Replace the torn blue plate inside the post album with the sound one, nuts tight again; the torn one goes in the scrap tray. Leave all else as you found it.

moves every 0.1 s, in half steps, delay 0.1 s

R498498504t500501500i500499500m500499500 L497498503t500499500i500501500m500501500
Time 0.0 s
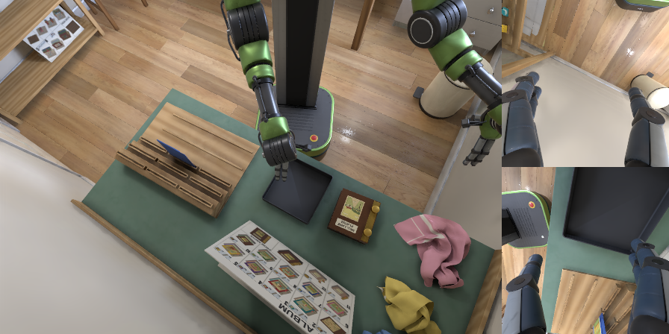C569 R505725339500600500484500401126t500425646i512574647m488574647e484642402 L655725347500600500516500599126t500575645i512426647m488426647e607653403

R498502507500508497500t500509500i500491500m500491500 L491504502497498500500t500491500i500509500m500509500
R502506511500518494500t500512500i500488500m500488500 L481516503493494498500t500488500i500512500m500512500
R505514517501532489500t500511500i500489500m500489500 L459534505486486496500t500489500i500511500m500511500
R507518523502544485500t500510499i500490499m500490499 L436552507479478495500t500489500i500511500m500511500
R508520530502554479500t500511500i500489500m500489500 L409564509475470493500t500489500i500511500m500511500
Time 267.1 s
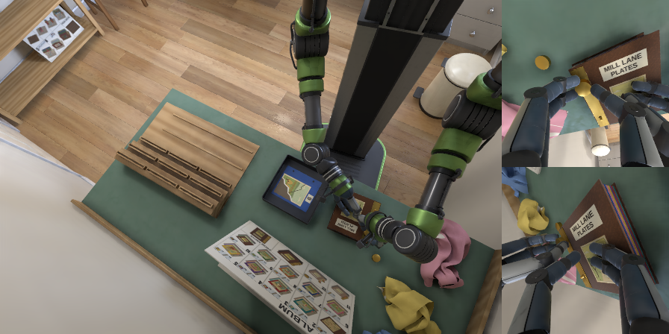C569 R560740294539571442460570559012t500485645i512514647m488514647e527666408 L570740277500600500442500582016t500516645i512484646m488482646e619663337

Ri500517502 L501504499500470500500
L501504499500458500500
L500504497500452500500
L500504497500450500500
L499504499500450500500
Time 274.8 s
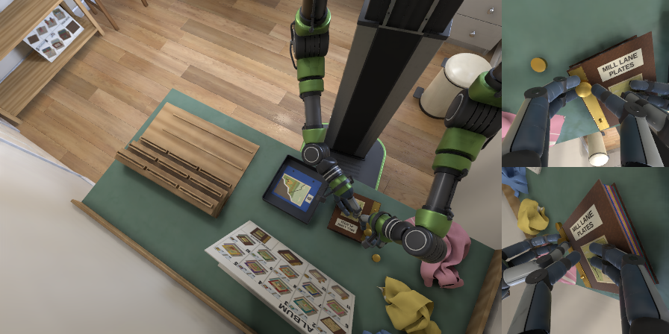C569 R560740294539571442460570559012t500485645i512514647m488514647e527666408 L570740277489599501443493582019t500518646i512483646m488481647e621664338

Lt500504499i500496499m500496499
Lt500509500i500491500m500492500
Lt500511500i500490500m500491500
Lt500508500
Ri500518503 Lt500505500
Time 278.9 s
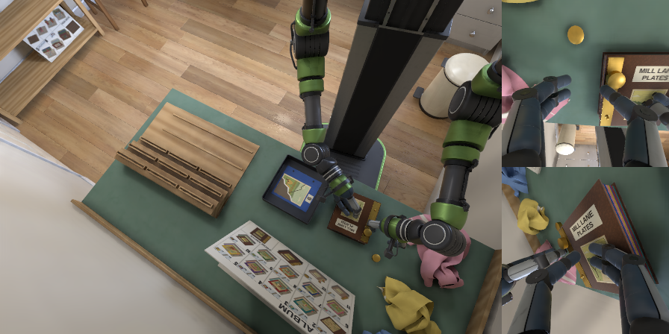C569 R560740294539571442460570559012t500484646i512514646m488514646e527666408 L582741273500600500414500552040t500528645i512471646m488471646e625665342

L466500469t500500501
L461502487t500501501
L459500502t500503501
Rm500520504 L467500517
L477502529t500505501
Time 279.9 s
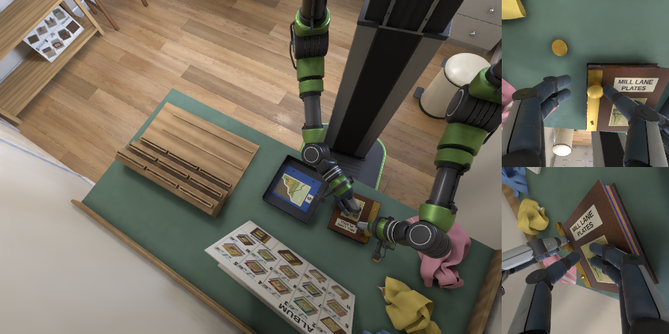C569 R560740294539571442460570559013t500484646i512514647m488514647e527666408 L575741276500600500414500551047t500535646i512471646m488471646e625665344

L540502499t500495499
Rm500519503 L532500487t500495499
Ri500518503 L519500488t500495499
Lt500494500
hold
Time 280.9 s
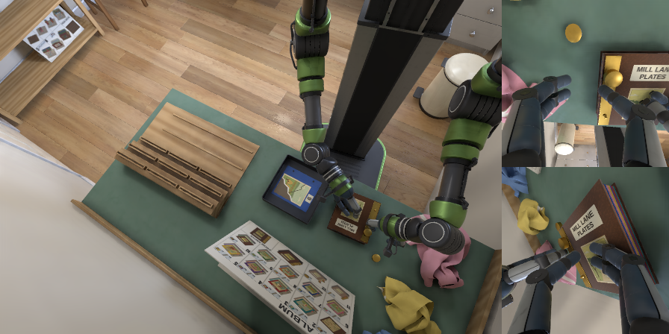C569 R560740294539571442460570559013t500484646i512514647m488514647e527666408 L581741276500600500414500551039t500528645i512471646m488471646e626665345

L499500457
L488500454t500502500
L472502463t500503501
L462502475
L458502495t500504501
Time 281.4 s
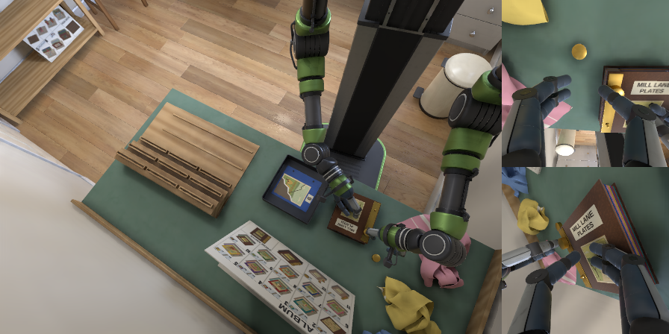C569 R560740294539571442460570559013t500484646i512514647m488514647e527666409 L578741268500600500414500551040t500528645i512471646m488471646e623664337

L461502511
L470500524
Ri500517502 L484500533t500504500
L499500538t500503500
L513502542
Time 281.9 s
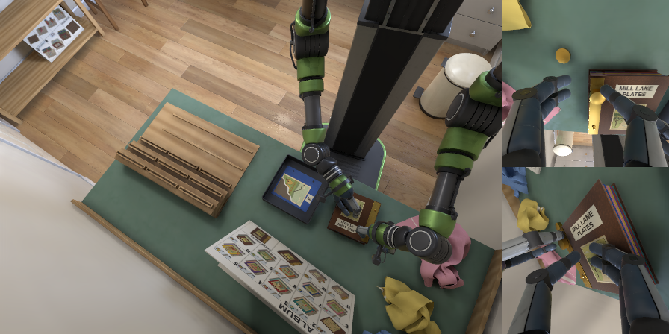C569 R560740294539571442460570559012t500484646i512514646m488514647e527666409 L573740273500600500414500551045t500533646i512471646m488471646e623664340

L527502535t500499500
L534502526t500497500
L539502508t500496500
L539502492t500494499
Ri500518504 L533500473t500494499
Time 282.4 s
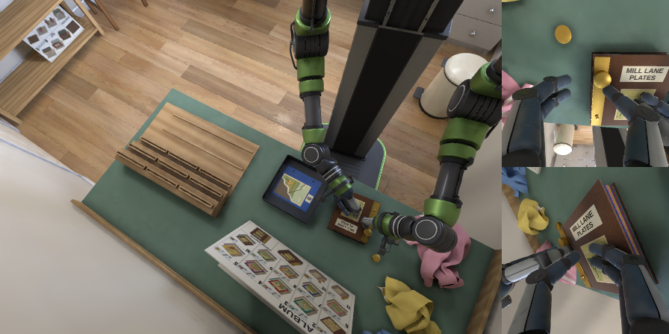C569 R560740294539571442460570559012t500484646i512513646m488514647e527666408 L579741277500600500414500551047t500535646i512471646m488471646e626666346

L522500459t500493499
L507500451t500493499
Ri500518503 L488500448
L472500460
L463500477t500502500
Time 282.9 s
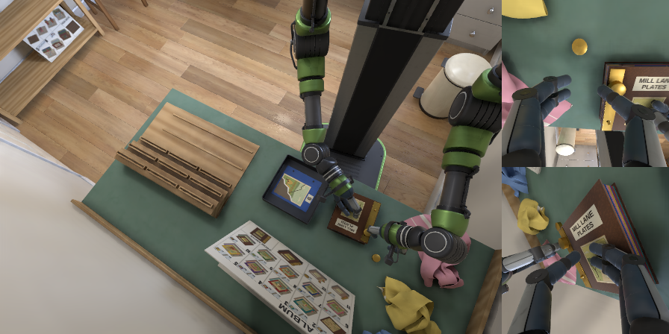C569 R560740294539571442460570559012t500484646i512514647m488514647e527666408 L580741269500600500414500551038t500527645i512471646m488471646e624664339

L459500494t500503500
L463500509
L472500523t500504501
Ri500518504 L484502533t500504501
L501502540
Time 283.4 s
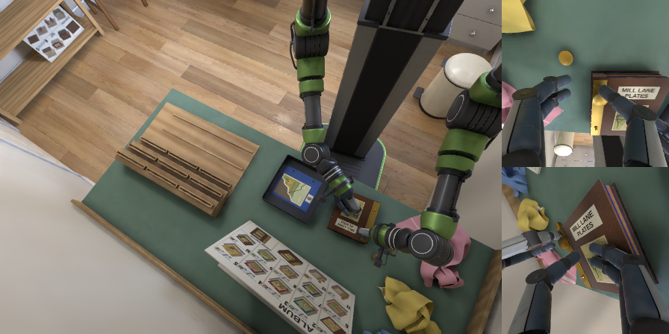C569 R560740294539571442460570559012t500484646i512514647m488514647e527666408 L573740271500600500414500551041t500529645i512471646m488471646e622664338

L515502543t500503501
L528502537
L534504526t500498500
L539502508t500496500
Ri500518503 L539502489t500495499
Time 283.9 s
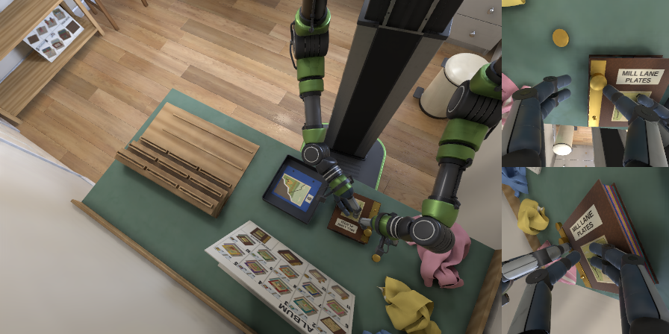C569 R560740294539571442460570559013t500484646i512514647m488514647e527666408 L578741278500600500414500551046t500535646i512471646m488471646e625666346

Rm500519503 L531502472t500494499
L522500459t500493499
L505500452t500493499
L487500450
L472502463
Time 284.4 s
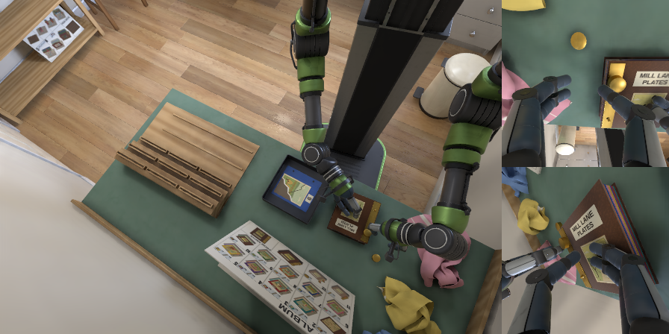C569 R560740294539571442460570559013t500484646i512514647m488514647e527666408 L581741271500600500414500551038t500527645i512471646m488471646e624665340

L463500477t500501500
L461500495t500503500
L463500509
L472500523t500504501
L484500530t500504501
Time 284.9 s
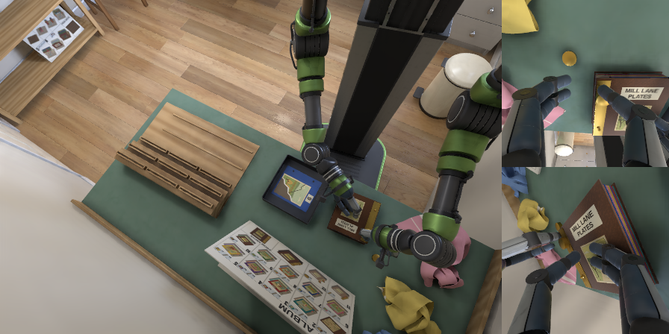C569 R560740294539571442460570559013t500484646i512514647m488514647e527666409 L573740270500600500414500551040t500528645i512471646m488471646e622664337

L493502525t500505501
hold
L501504510
Ri500518503
Ri500518502 Lt500499500
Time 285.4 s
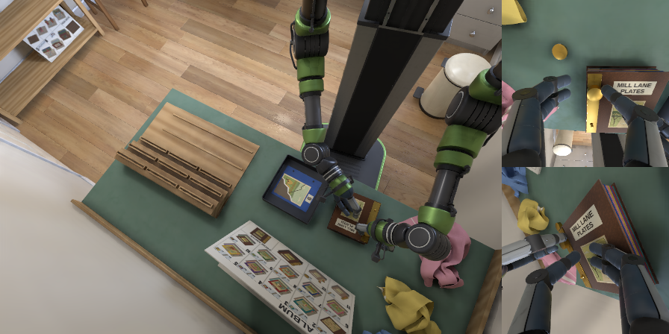C569 R560740294539571442460570559013t500484646i512514647m488514647e527666408 L573741273500600500414500551045t500533646i512471646m488471646e623664340

hold
Rm500520504 L504500507t500498500
L509500525t500497500
L520500534
L532502530t500496499
L540502512
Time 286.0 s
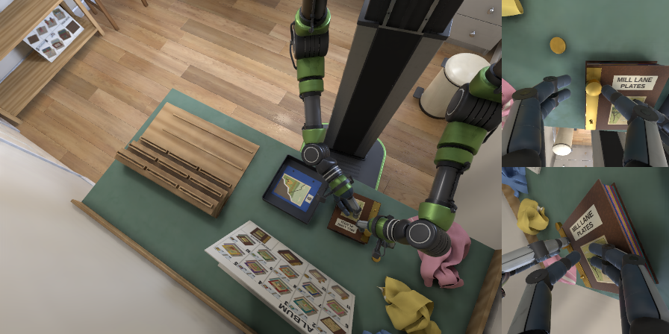C569 R560740294539571442460570559012t500484646i512514646m488514647e527666408 L575741277500600500414500551044t500532646i512471646m488471646e625665345

L541502495t500496499
Ri500519504 L535502479t500497500
L526502466
L512500457
Rm500519503 L497500452
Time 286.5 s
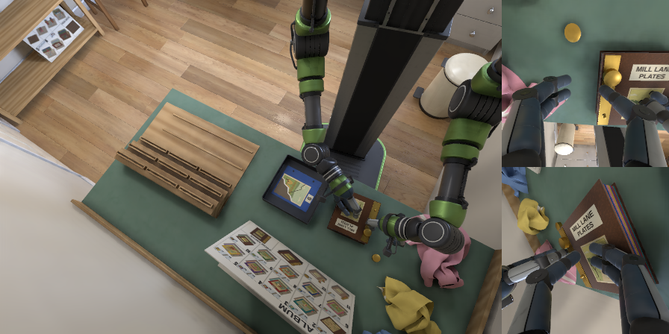C569 R560740294539571442460570559013t500484646i512514647m488514647e527666408 L582741275500600500414500551040t500528645i512471646m488471646e626665344

L481500458
L466502471t500502500
L458502487
L459500502t500503500
L465500518
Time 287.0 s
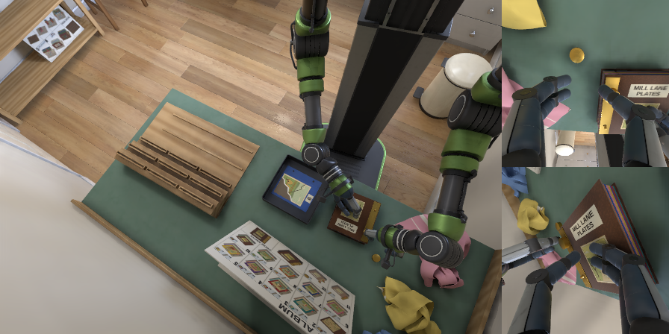C569 R560740294539571442460570559013t500484646i512514647m488514647e527666408 L576741269500600500414500551039t500527645i512471646m488471646e622664337

L476500530t500504501
L491502541t500505501
L508502544
L522504542
L532504533
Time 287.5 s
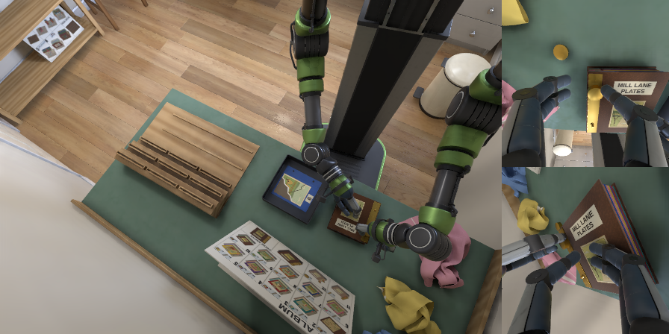C569 R560740294539571442460570559013t500484646i512514647m488514647e527666408 L574740276500600500414500551046t500534646i512471646m488471646e624665343

L537504517t500497500
L540502502
L535502482t500496499
Rm500518503 L527502467t500496499
L514502455t500495499
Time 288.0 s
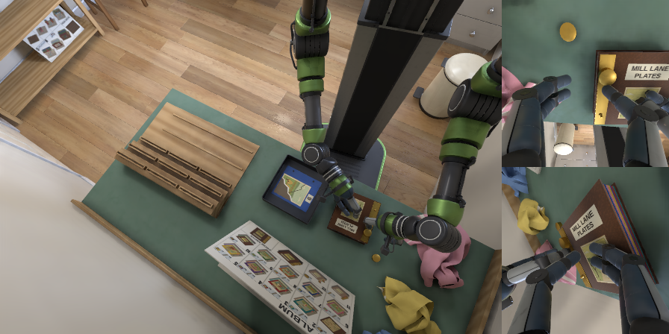C569 R560740294539571442460570559013t500484646i512514647m488514647e527666408 L581741277500600500414500551044t500533646i512471646m488471646e626665345

L497500452
L478500455
L465500467
L458500487t500501500
L459500502t500502500
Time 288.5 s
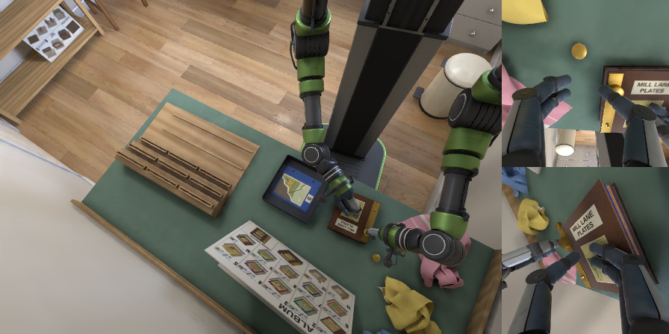C569 R560740294539571442460570559013t500484646i512514647m488514647e527666409 L579741269500600500414500551039t500528645i512471646m488471646e623664337

L465500518t500503501
L477502529t500504501
L482502540t500504501
L482502546t500504501
L482504540500492500500t500503501
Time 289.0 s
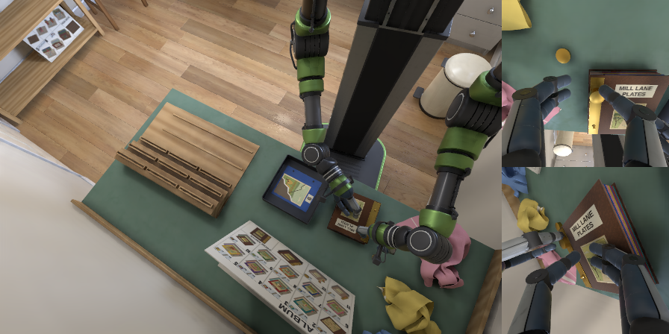C569 R560740294539571442460570559013t500484646i512514647m488514647e527666408 L573740273500600500414500551042t500530645i512471646m488471646e623665341

L486502523500478500500
Ri500518504 L492502510500464500500t500499499
L496502501500456500500t500498499
L497502500500452500500
L497502500500452500500
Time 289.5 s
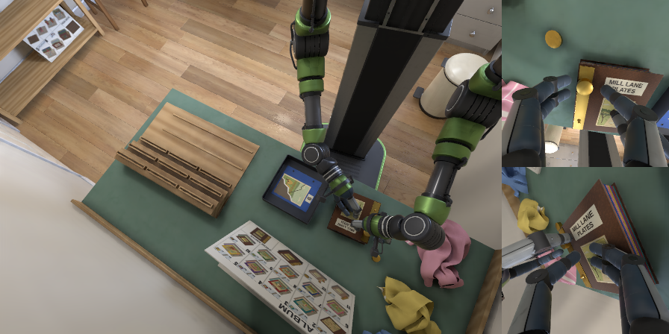C569 R560740294539571442460570559013t500484646i512514647m488514647e527666408 L570741277500600500405500533042t500531645i512471646m488471646e625666347

L497502500501460501500
L499502499501474501500
hold
hold
Ri500517503
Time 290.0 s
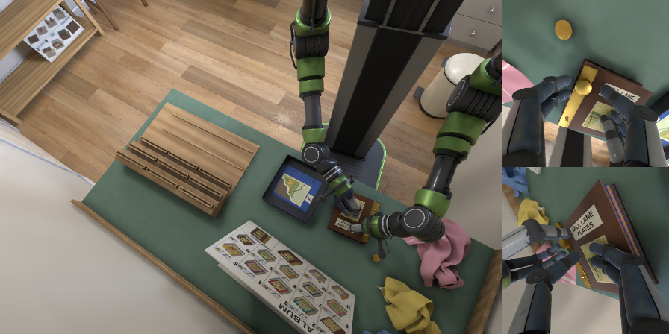C569 R560740294539571442460570559013t500484646i512514647m488514647e527666408 L570741277500600501401500512042t500531645i512471646m488471646e626666349

hold
Lt500496500i500504500m500504500
L501502499499500499500m500505500
Rm500518503 L501504499t500496500i500504500
Lt500496500i500504500m500505500
Ri500517502m500518502 Lt500496500i500504500m500505500
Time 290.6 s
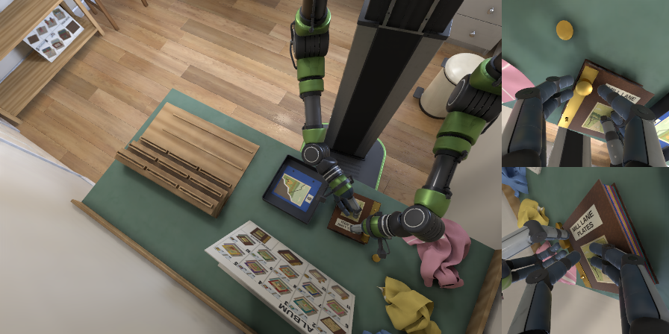C569 R560740294539571442460570559013t500484646i512514647m488514647e527666408 L570741277500600500401500511033t500526645i512476646m488476646e626666349

Lt500496500i500504500
Lt500496500i500504500m500505500
Lt500496500i500504500m500505500
Rm500520504 Lt500496500i500504500
Lt500496500i500504500m500505500
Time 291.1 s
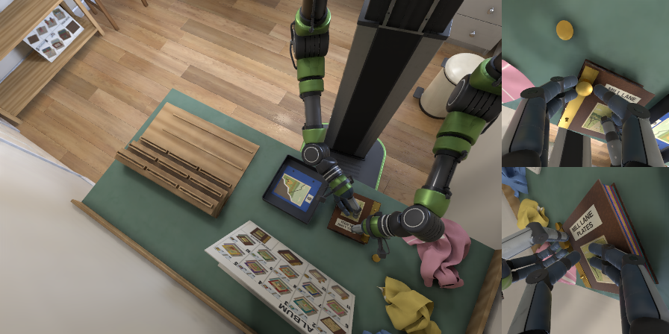C569 R560741294539571442460570559012t500484646i512513646m488513646e527666408 L570741277501600500401501511021t500520645i512482646m488482647e626666349

Ri500519504 Lt500496500i500504500m500499500
Rm500520504 Lt500501500i500499500m500501500
Lt500492497i500506498m500507497
Rm500521504 Lt500484493i500512495m500514495
L500502497500502500500
L500500497500516500500i500511496
L501500499500530500500
L500500500500542500500t500485494i500511496
